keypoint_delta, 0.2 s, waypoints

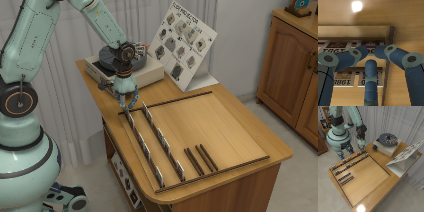R -129 846 1092, 0 100 -1, 15 1 99, 12, tips 0 -14 147, 12 7 147, -12 7 147. Base. Camera 918, 0 61 79, 100 0 0

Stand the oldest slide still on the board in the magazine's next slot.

R500511499502500510499500492t500505500i495498500m504497500
